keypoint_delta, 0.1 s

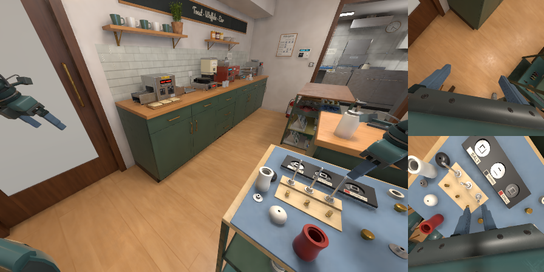R 440 289 281, -7 98 19, 93 0 37, 25. L -590 227 464, 8 92 38, 98 -1 -18, 110. Base. Camera 1311, 0 51 86, 100 0 0

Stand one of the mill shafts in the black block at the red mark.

R500508509 L500500500 B500500500
